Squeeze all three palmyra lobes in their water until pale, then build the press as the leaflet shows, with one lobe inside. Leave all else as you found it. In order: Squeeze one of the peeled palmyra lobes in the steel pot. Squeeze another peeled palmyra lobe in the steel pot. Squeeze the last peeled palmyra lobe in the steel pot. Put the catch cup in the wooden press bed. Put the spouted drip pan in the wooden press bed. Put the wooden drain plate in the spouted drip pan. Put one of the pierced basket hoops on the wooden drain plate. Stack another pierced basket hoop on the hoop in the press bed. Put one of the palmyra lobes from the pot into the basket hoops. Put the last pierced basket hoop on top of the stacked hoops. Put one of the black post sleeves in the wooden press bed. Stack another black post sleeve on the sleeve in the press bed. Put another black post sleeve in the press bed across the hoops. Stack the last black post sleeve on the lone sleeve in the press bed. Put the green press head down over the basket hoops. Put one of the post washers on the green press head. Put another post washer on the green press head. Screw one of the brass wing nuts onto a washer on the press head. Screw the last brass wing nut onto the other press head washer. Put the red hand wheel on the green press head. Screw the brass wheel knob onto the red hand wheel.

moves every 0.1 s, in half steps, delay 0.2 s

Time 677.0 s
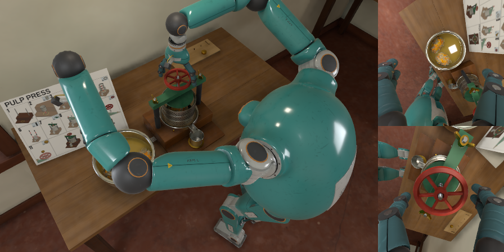C556 R503697435500600500409500541123t500429646i512568647m488569647e571632467 L440678371500600500489500599126t500588637i512413639m488413639e480645312

hold
R500498500
R500482500
R501462499
R501446499
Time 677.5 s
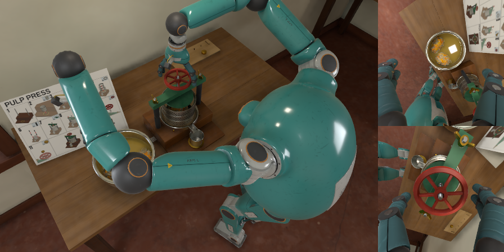C556 R503696435500600500409500541122t500430646i512569647m488569647e571632466 L440678371500600500489500599126t500588637i512413639m488413639e480645312

R501438501
R500444500500500497500
R500458500e501482484
R500478500
R500490500
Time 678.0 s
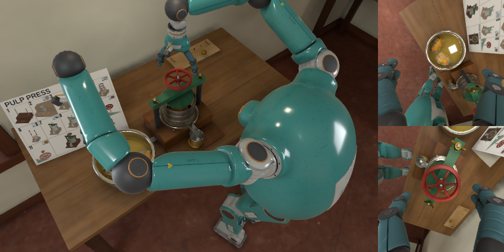C556 R504682435501600500409501541122t500430646i512569647m488569647e572627463 L440678371500600500489500599126t500588637i512413639m488413639e480645312

hold
hold
hold
Rt500499500i500501500m500501500
Rt500498500i500502500m500502500
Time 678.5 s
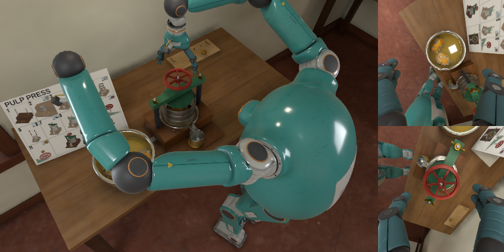C556 R503680435501600500409501542122t500430646i512569647m488569647e572627463 L440678371500600500489500599126t500588637i512413639m488413639e480644312

Rt500496500i500504500m500504500
Rt500496500i500504500m500504500
hold
hold
hold
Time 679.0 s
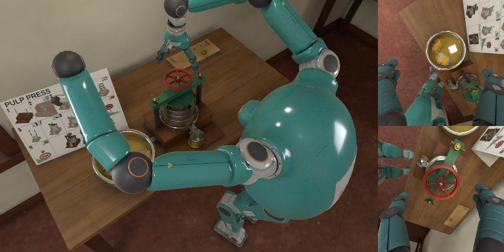C556 R504680435501600500409501542126t500425645i512574647m488574646e572627463 L440678371500600500489500599126t500588637i512413639m488413639e480644312

hold
hold
B498498506
B495493517
B491487532
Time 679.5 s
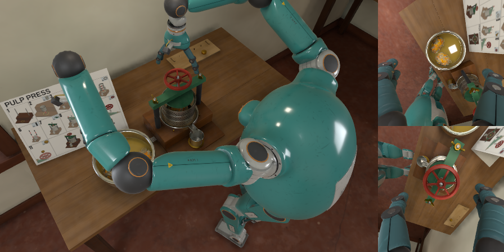C556 R503680434501600500409501541126t500425645i512574647m488574646e572627463 L440678370500600500489500599126t500588637i512413639m488413639e481644311

B488481546
B485476557
B483472565
B481470571
B481469574
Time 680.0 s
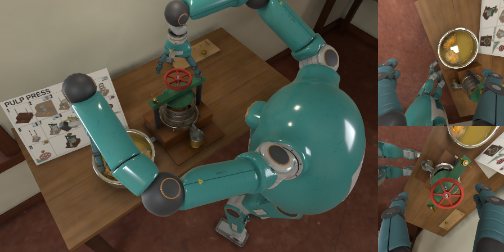C556 R505680421501600500403501524126t500425645i512574647m488574646e568627461 L454678346500600500472500596126t500588637i512413639m488413639e505644295

B482469573
B483471569
B484475561
B486479552
B489483540
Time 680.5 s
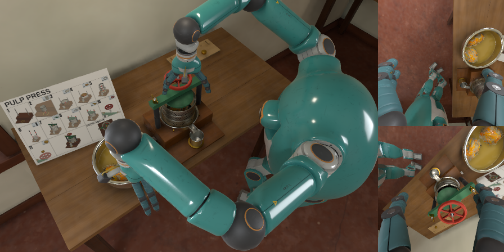C556 R513680402501600500400501498126t500425645i512574647m488574646e563627456 L483678317500600500448500585126t500588637i512413639m488413639e544644280

B493489525
B497496511
hold
hold
hold
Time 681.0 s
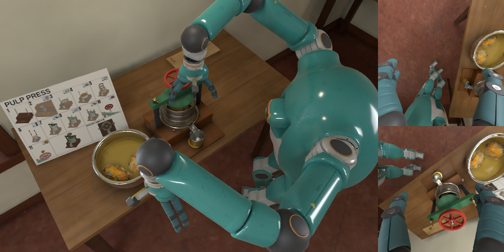C556 R516680396501600500401501490126t500425645i512574647m488574646e561627455 L493678309500600500441500580126t500588637i512413639m488413639e558644278

hold
hold
hold
hold
R498500525500504500500t500508500i500492500m500492500
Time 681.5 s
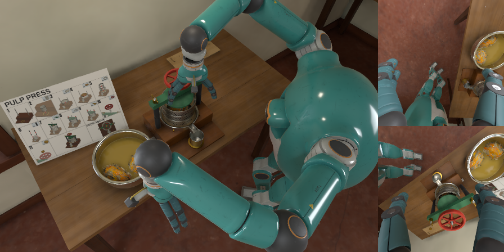C556 R516680396501600500401501490126t500425645i512574647m488574646e561627455 L493678309500600500441500581126t500588637i512413639m488413639e557644278

R496500559500510500500t500512500i500488500m500488500
R495500592500516500500t500512500i500489500m500488500
R493500611500518500500t500509500i500489500m500489500e523498583
R492500620500520500500t500507500i500489500m500489500e530498583
R492498622500520500500t500506500i500489500m500489500e533500578
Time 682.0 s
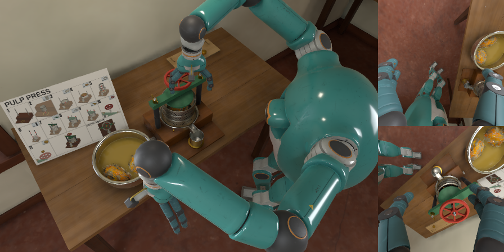C556 R515680413501600500400501500106t500438646i512561647m488561647e564627469 L493678309500600500441500581126t500588637i512413639m488413639e557644278

R493502626502520500500t500506500i500489500m500489500e534506576
R493500624502520500500t500506500i500489500m500489500e537510573
R493496624500522500500t500507500i500489500m500488500e539506564
R494502623500522500500t500508500i500489500m500488500e533512558
R493504624502520500500t500509500i500489500m500490500e530518552
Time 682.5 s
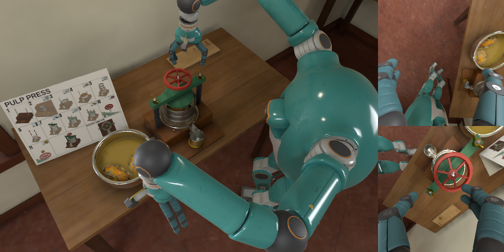C556 R513680446500600500402500519080t500447646i512545647m488544647e574628489 L493678309499600500441500581126t500588637i512413639m488413639e558644278

R492500622502522500500t500509500i500495500m500495500e530516546
R494498623500526500500t500509500i500496500m500496500e526512539
R498500622500528500500t500509500e527512534
R501502624502524500500t500502499i500497499m500497499
R503500623502520501500t500510498i500490498m500490498
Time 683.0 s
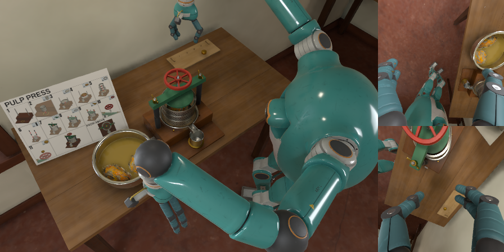C556 R511680480501600499409501541058t500460646i512535647m488535647e582632501 L493678309500600500441500581126t500588637i512413639m488413639e557644278

R509498622500516502500t500503499i500498499m500498499
R513504623500514500500t500511498i500493499m500494499e518516522
R517510622502516500500t500499501i500504501m500505501e517514518
R522520616502518500500i500504501e513516519
R528542608502518500500e519524526
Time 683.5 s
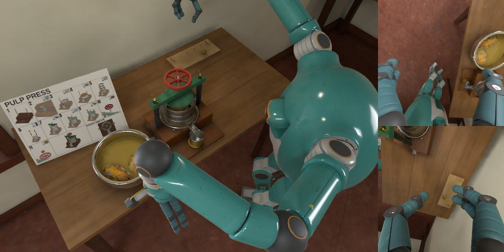C556 R514681513500600500416500555043t500469644i512529646m488529646e587637508 L493678309500600500441500581126t500588637i512413639m488413639e557644278

R531564595500518500500e524530531
R534586576500518500500e534534535
R534600559502516501500e537534532
R535608547502514500500e535534532
R535608541500514500500e532534527
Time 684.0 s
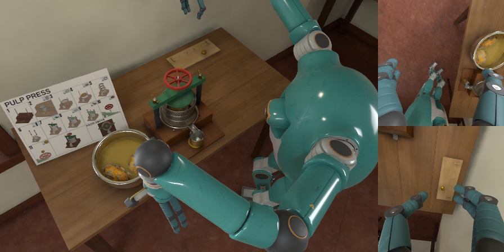C556 R522700536500600500426500568051t500465646i512534647m488534646e594645516 L493678309500600500441500581126t500588637i512413639m488413639e557644278

R535610539500512502500e528534522
R535612539500512502500e521532519
R535610539500512502500
R535610539500512500500
R532600537500510500500
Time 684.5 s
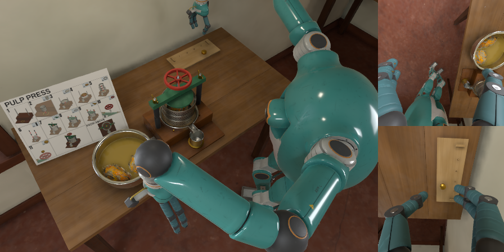C556 R532730547500600500435500576052t500465646i512534647m488534646e600654522 L493678309500600500441500581126t500588637i512413639m488413639e557644278

R527588532500508500500
R522568523500508500500
R515548517
R506524509
R502508501
